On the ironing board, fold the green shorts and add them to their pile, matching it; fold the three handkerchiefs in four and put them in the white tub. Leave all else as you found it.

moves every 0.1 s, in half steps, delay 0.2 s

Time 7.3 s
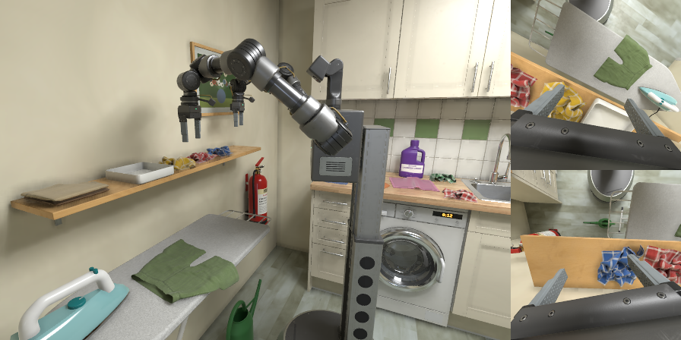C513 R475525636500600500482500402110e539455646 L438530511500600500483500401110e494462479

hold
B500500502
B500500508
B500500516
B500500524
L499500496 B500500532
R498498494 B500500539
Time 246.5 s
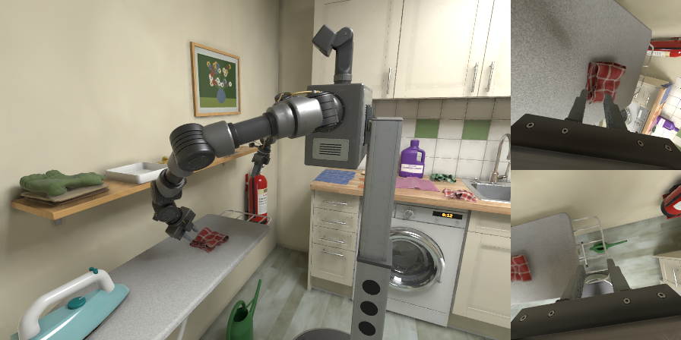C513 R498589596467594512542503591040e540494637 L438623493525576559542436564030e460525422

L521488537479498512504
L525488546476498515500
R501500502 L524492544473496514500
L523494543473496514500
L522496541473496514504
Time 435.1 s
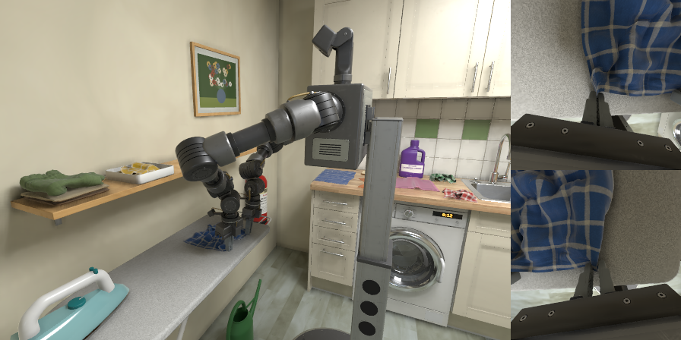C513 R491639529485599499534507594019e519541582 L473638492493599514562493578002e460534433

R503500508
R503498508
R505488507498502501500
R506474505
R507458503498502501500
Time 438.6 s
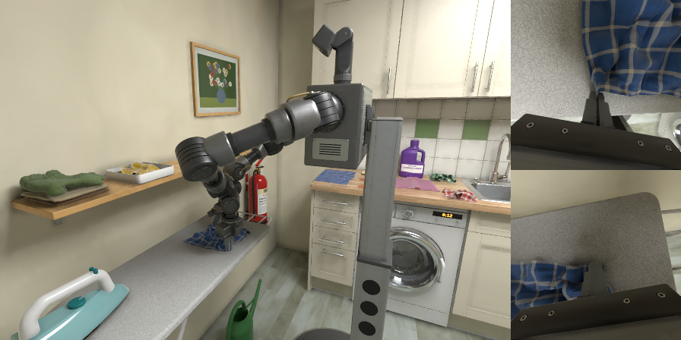C513 R449640554459590514536501593000e519542575 L473638492493599514562493579002e460534433

R502504499
hold
hold
R494504512501500502500 L499502496499502498500
R487504524501502504500e506512513 L500502493497506500500
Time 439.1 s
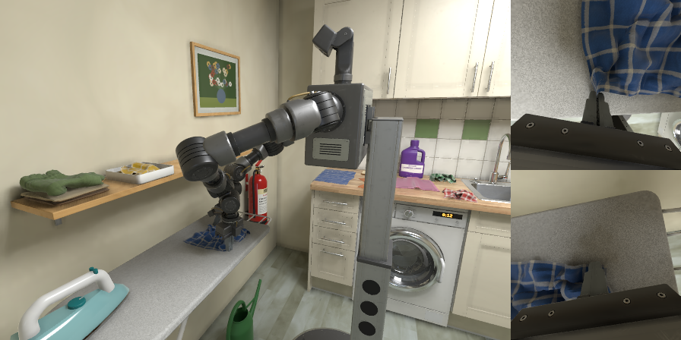C513 R449640554459590515536501593000e519542574 L473638492493599514562493578002e460534433

R483504532502502506500e508514514 L497502492497508500500
R483504532503502505500e506508508 L498502494499508498500
R484502529503502505500 L498504494498508497500
R486502525502502503500 L498504494497508500500
R489504522502502506500 L499502496497506500500
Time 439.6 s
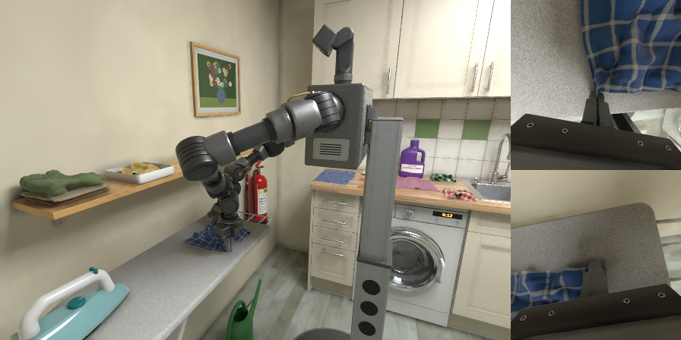C513 R446640559455588517537501593000e520544577 L473639490495599513567494574002e460534433

R491502519502502506500 L499502496499506498500
R493504517503502505500 L498502497499508498500
R492504513503502505500 L498500497497508500500
R496504508503502505500 L499500498497508500500
R497504507501502504500 L500500500496508498500
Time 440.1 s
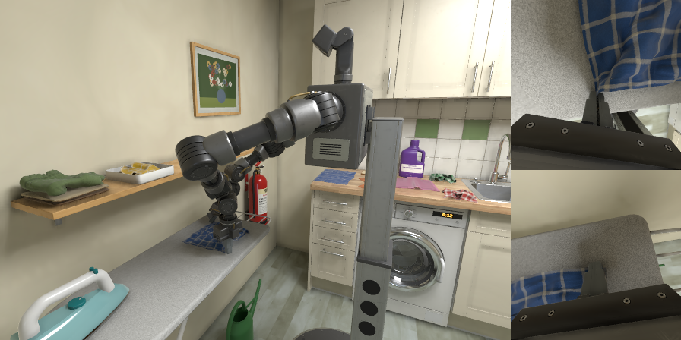C513 R443640563451585519538501592000e521545578 L473639489497599511572495570002e460533433

hold
R499504506
hold
hold
hold
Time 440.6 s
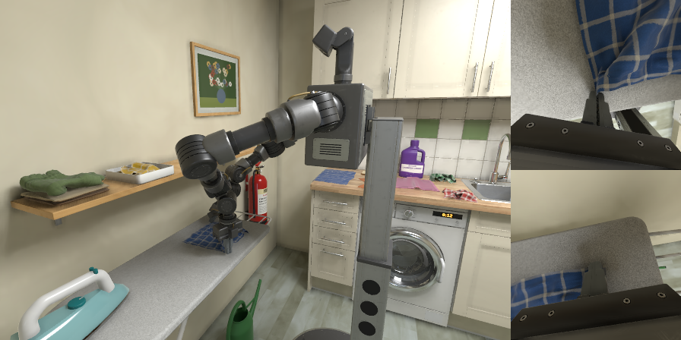C513 R443640564449584520539502592000e521545579 L473639489498600509574495567002e459533434

R506484498500500497500
R514464492499500496512
R524456483496500491500
R536458475492502486513
R544458469493502483500
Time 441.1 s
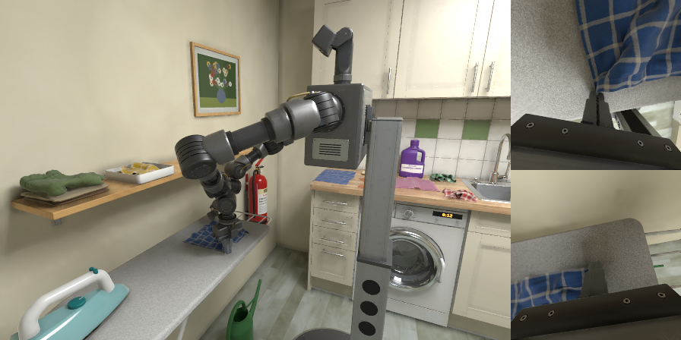C513 R446634562452586519539502592002e519540583 L473639489498600509574495567002e459533434

R554460462493500483506
R560466457493500483500
R562472456492502481507
R562478456492502481500
R559486458492502481504
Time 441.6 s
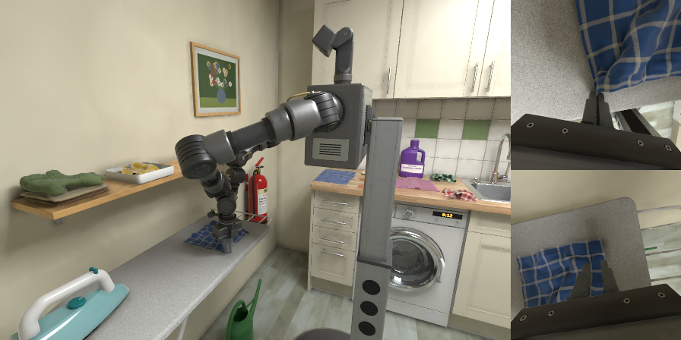C513 R460625552466593513540502592026e518534588 L473639489498600509574495567002e459533434

R557496460493502480500
R554502462493502483504
R551508464494502485500
R549512465494500485504
R551518464493500483500e498506480
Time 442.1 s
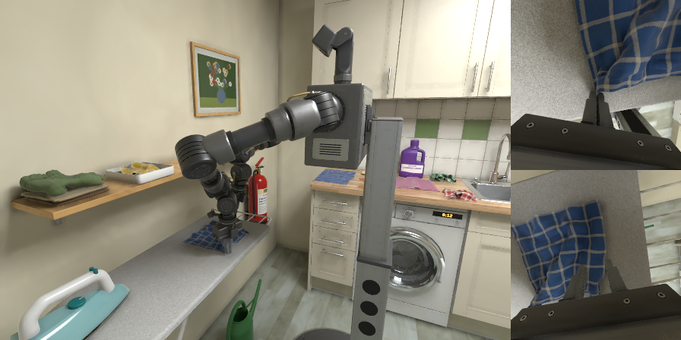C513 R475624542481598507542501591034e518536585 L473639489498600509574495567002e459533434

R549522465494502485504e497498478
R546528465494502485500e498506477
R544530469494500485500e505520479
R526520482496500491500
R508508494
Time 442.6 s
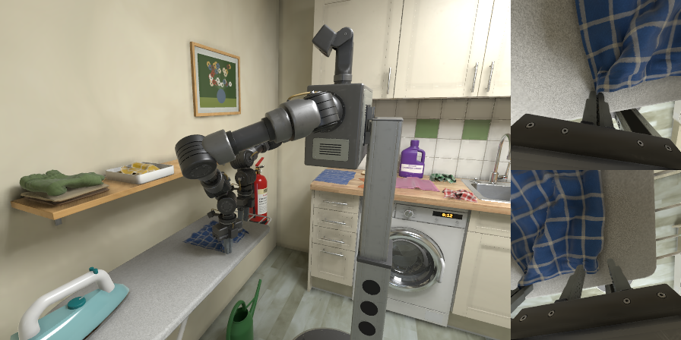C513 R488630533495600502543500590042e518538580 L473639489498600509574495567002e459533434

hold
R501500502
R500502500
R498518494
R496534488500500500497 L500500500
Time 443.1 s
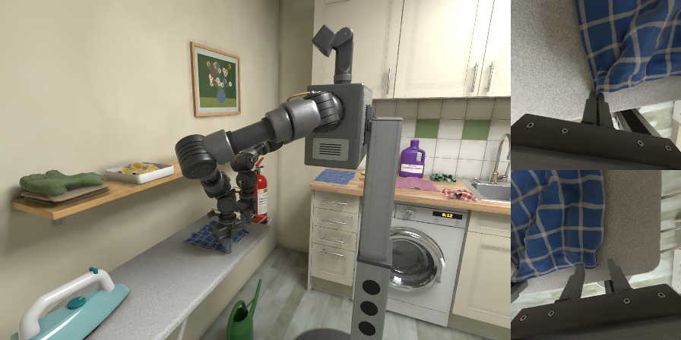C513 R489631532497600501543500590042e519539580 L473639489498600509574495567002e459533434

R495536486
R496530491
R498526497
R502520499
R502514499
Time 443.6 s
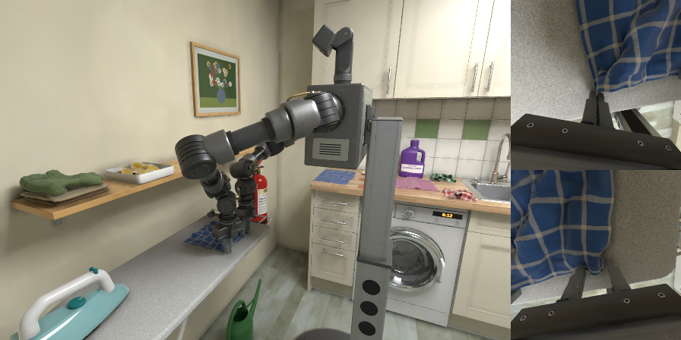C513 R488640530497600501543500590039e520544574 L473639489498600509574495567002e459533434

R500508500
R500504500
R500504500502500499497
hold
hold
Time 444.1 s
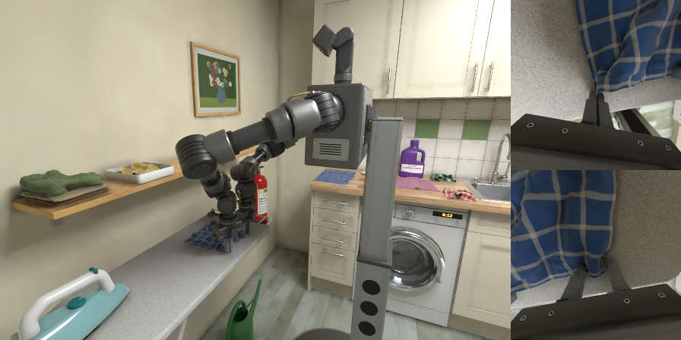C513 R488641529497600501543500590039e520545573 L473639489498600509574495567002e459533434

R501506502500500500500
R501506502500500500494
hold
hold
hold
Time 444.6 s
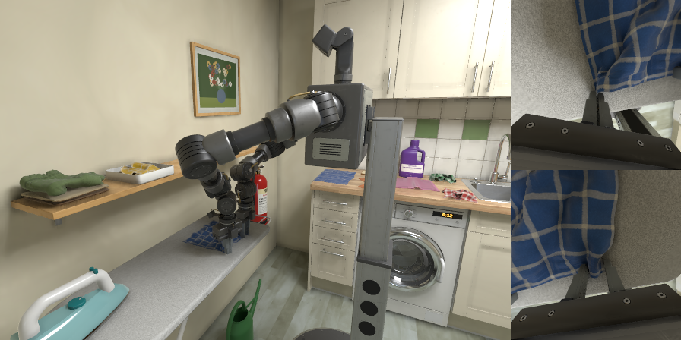C513 R487641529497600501543501590030e520545573 L473639489498600509574495567002e459533434

R502504503502500499496
hold
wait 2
R502504503502500499495
hold
hold
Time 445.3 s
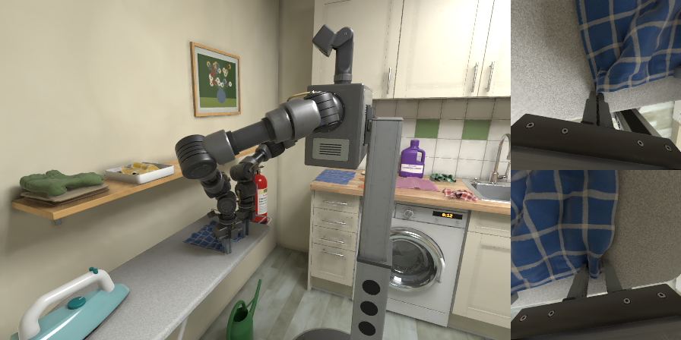C513 R487641529497600501543501590022e520545573 L473639489498600509574495567002e459533434

hold
R501504504502500499496
hold
hold
hold
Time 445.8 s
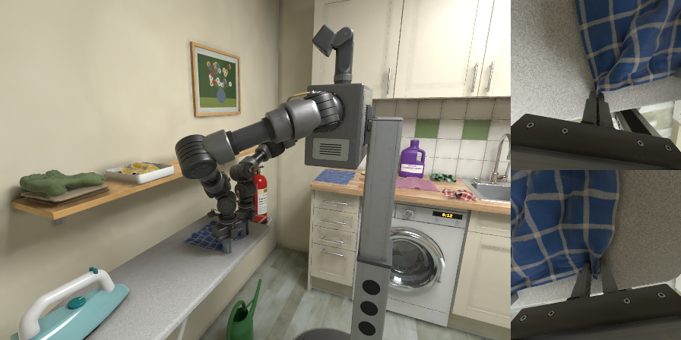C513 R487641529497600501543500590018e520545573 L473639489498600509574495567002e459533434

R501504504501500502494
hold
R503504505502500499500
hold
R502506503502500499494
R502504503502500499494
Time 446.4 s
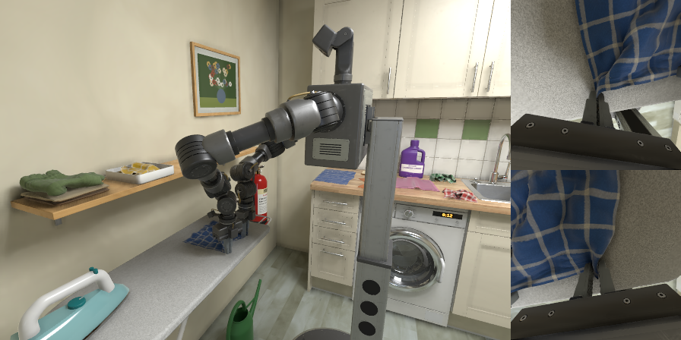C513 R487641529497600501543501590012e520545573 L473639489498600509574495567002e459533434

R501504504
R500506503502500499495
hold
hold
hold
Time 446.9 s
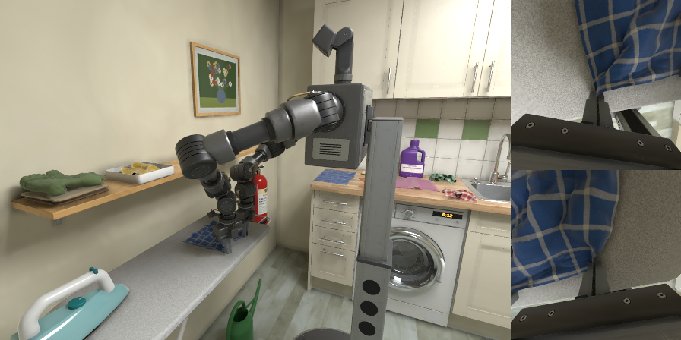C513 R487641529497600501543500590002e520545572 L473639489498600509574495567002e459533434

hold
R500502503498500501500 L498500497500500500511
R501500502497500502500 L495500493500500500524
R501500502497500502500 L495500493
R500498500497500502500 L497498495
R501498502494500502500 L499486496503494500500
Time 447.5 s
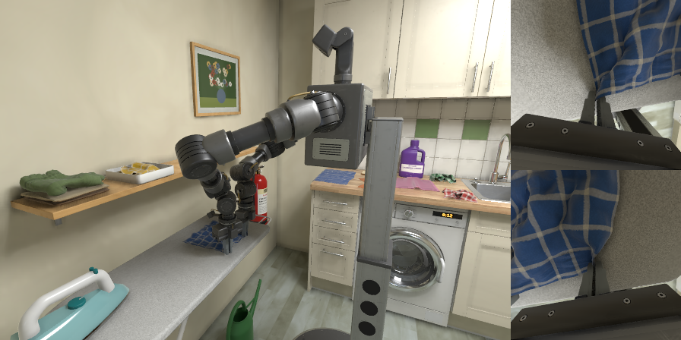C513 R487641529496600500543502590002e521545574 L472639488498600509574495567020e460533433

R501498502494500502500 L502472496504488499500
R502498503493500500500 L505456497503486500500
R503498500493500500500 L505446497503488500500
L503462498502492499500
R501500502498500501500 L502486499
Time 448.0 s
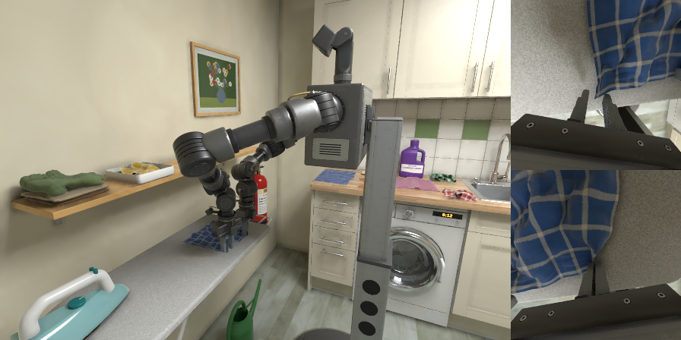C513 R488641529495600495543507590002e521546579 L473632487497599512568494573026e459528428

R500500500 L500498500500500500500
hold
hold
hold
hold
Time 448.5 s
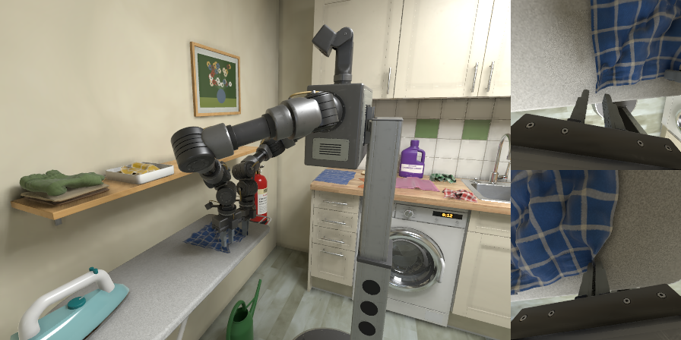C513 R488641529495600493543508590002e521546580 L473629486497599512567493574026e459527428

R503500500 L503500500
hold
R501500502 L503500500
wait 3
L476488515502492506496
L451476527505486511492
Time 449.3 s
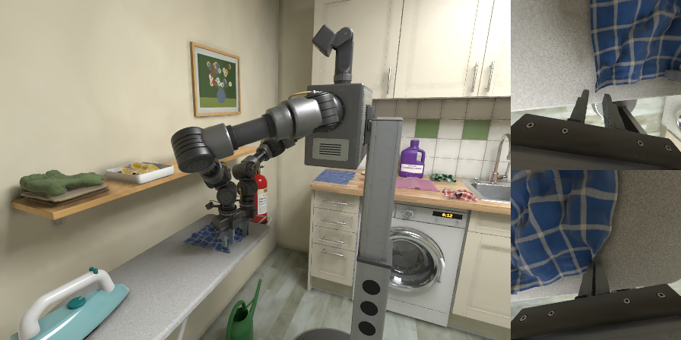C513 R488641529495600493543508590002e521546580 L473629487497599512567493574026e459527428

L441472534506484513500e490478514
L443478533506484513496
L443482533506482513500
L444488535506482513496
L445492534506484513500
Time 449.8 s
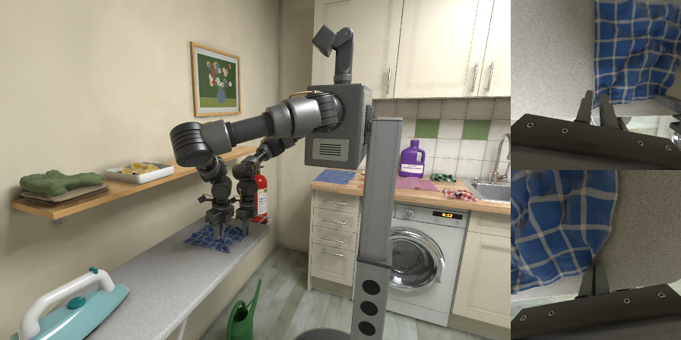C513 R488641529495600493543508590002e521546580 L460624494486598515557496582014e457523431

L444496532505484514490
L444500532505486514500
L445504534505486514500
L447512533503488515500e498510536
L447518533503488515500
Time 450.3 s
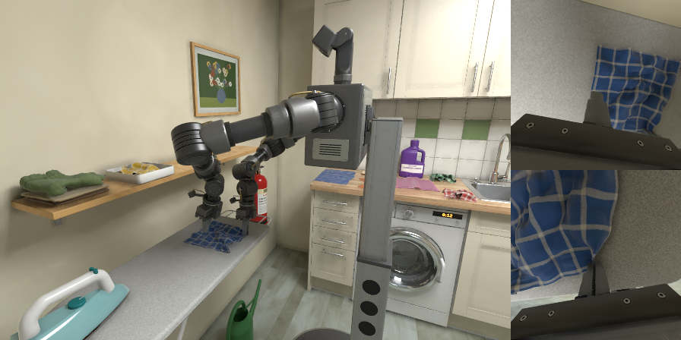C513 R488641529495600493543508590002e521546580 L445622502472594517545497589000e456525438

L445524534503488515500
L447528533503488515500
L447534533504488517500
L452536529505488514500
L471522518503492508500
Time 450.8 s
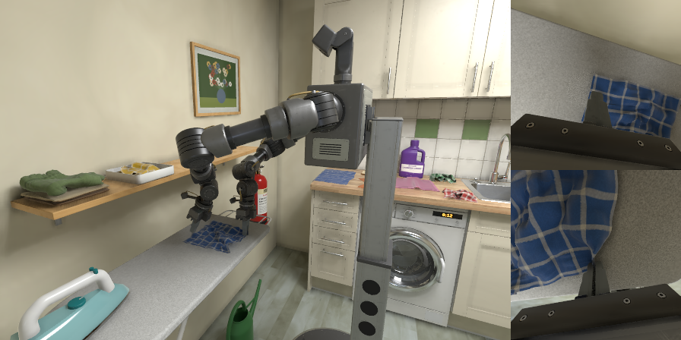C513 R488641529495600493543508590002e521546580 L430628511458589516535500594000e457531449

L490506507
hold
hold
hold
L497518502
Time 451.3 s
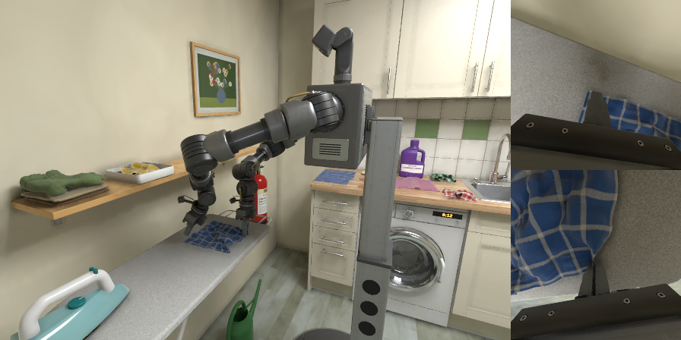C513 R488641529495600493543508590002e521546580 L425632514453587515530500595000e458534452

L493536505
L498536504
L500524503
L500516500
L500510500
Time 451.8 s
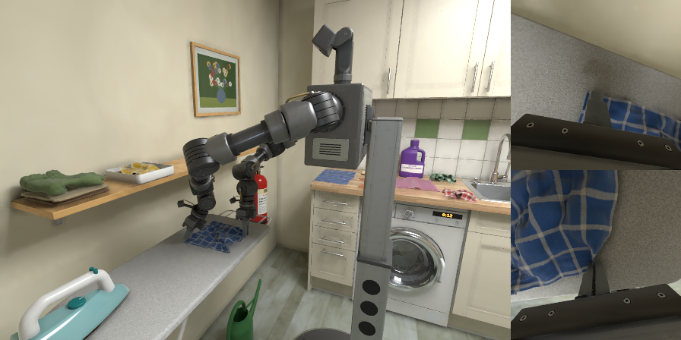C513 R488641529495600493543508590002e521546580 L424639515453587515530500595000e460538454

hold
hold
hold
R508500504 L499504498500500500500
R519500509 L496504498
R520500511 L494504499
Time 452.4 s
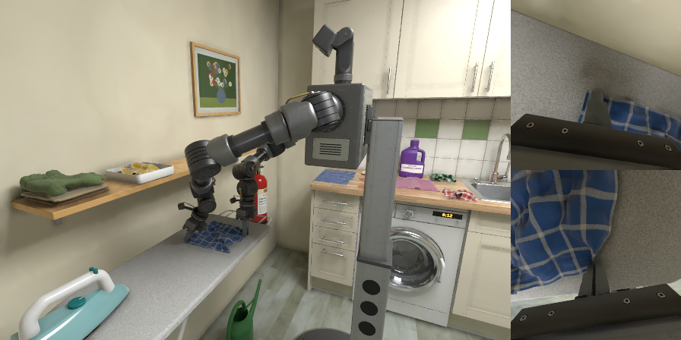C513 R488641529495600493543508590002e522546581 L424640515452587515530500595000e460539454

R517500510 L493504497500500503500
R515500507500500497500 L493504497
R513502505
R511502505502500499500 L495504496
R509500506 L495504496
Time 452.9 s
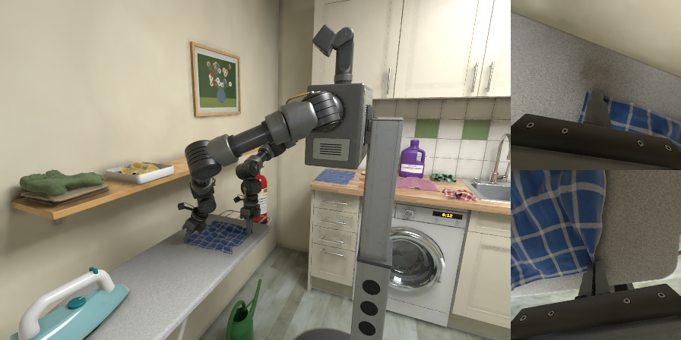C513 R493641532495600493543508590002e523547585 L423640515451586515530500595000e460539454

L495504496
R502500503 L495504496
L495504496501500502500
hold
hold
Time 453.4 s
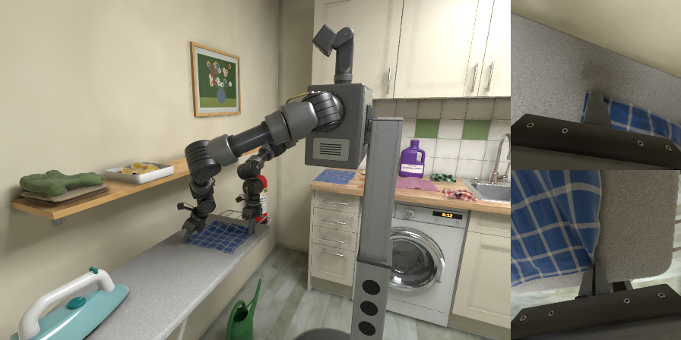C513 R495641533495600494543507590002e523547587 L423640515451586516530500595000e460539454

hold
hold
hold
R499500498
hold
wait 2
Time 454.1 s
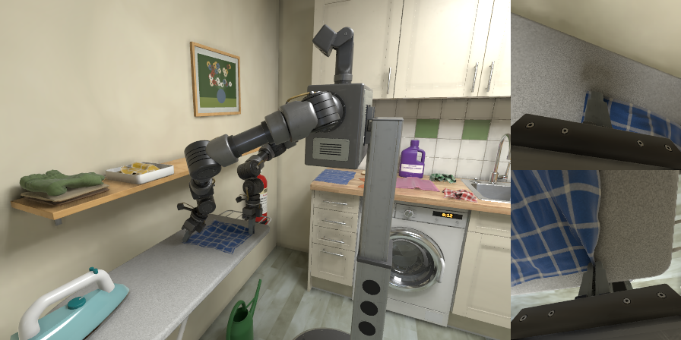C513 R495641533495600494543507590002e523547586 L423640515451586516531499595000e460539453

L504484495
L514464492497500500512e489472488
L525454490495502493500e486464488
R500500500 L538460485495504486513e488466484
L549464480494504485500
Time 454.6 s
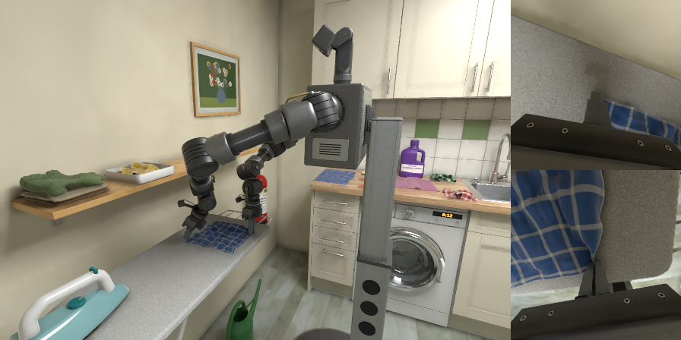C513 R495641533496600494543507590002e523547586 L426634513453587515531500595000e458535451

L557466477493504483508
L564470472493504483500
L568474472493504483506
L568482472495504482500
L568490472495504482504
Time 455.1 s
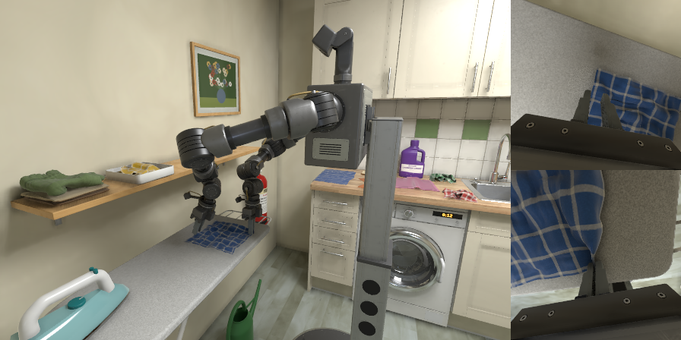C513 R495641533496600494543507590002e523547586 L441625507466593512535500594026e456528445

L565496474493504483500
L561502476491504484503
L560508477491506484500e500500503
L560514477493506483504e501504502
L558520478494504485500e503510500
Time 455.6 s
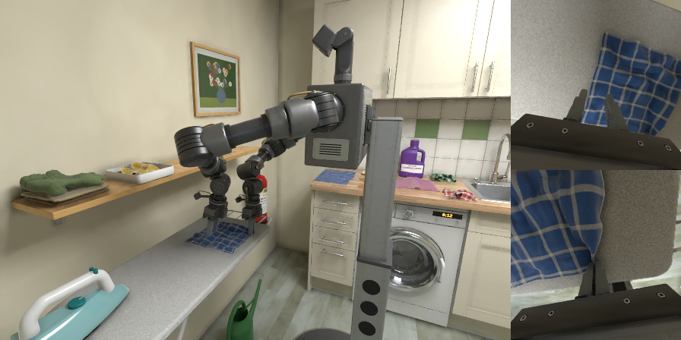C513 R495641533495600494543507590002e523547586 L458625500481598507539500592033e456527443

L558524478494504485503
L560530477492504486500
L557532480492504486500
L535522487496504491500
hold
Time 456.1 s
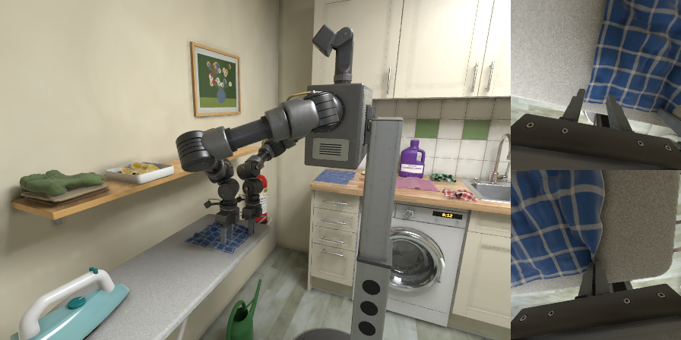C513 R495641533495600494543507590002e523547586 L474632494495600502543500591040e458532444

L502500499
hold
L501504502
L506524501
L511542502
L508540501
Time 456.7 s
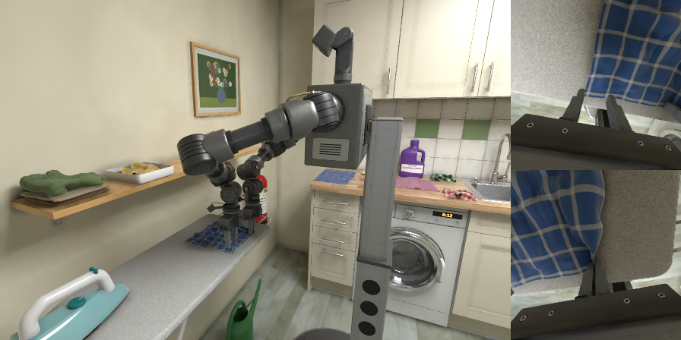C513 R495641533495600494543507590002e523547586 L476635494497600501543500590040e459534444

L503526500
L500514500
L502508499
L500504500
L500504500500500500495
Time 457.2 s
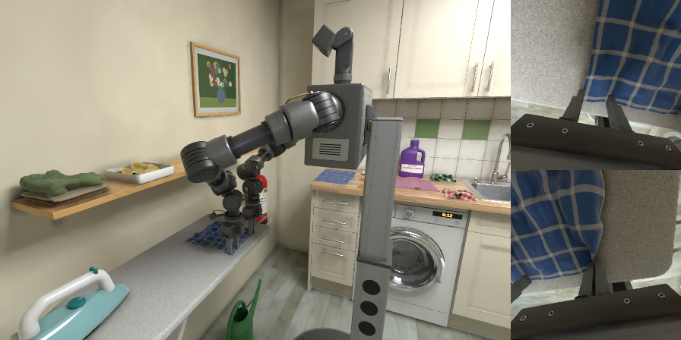C513 R495641533495600494543507590002e523547586 L477641494496600502543500590040e460539444

hold
hold
hold
hold
hold
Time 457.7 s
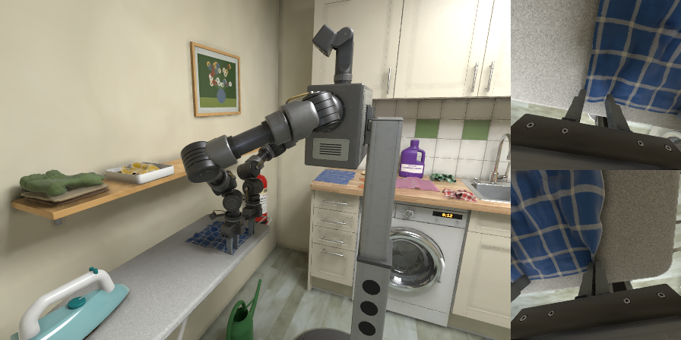C513 R495641533495600494543507590002e523547586 L477641494496600502543500590035e460539444

L500504500500500500496
hold
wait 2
L500504500500500500496
L501504502
hold
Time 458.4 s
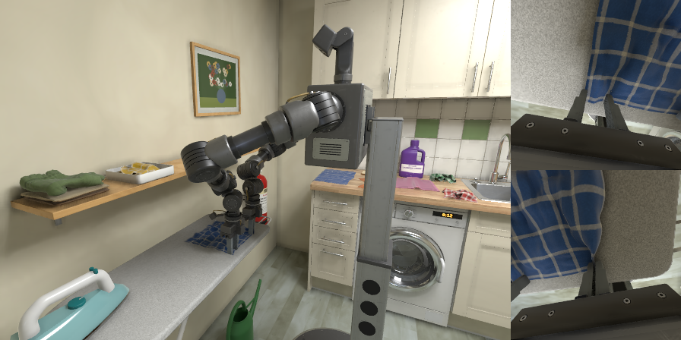C513 R495641533495600494543507590002e523547586 L477641494497600502544500590028e460539445

hold
L500504500500500500496
L501504502
L501504502500498500496
hold
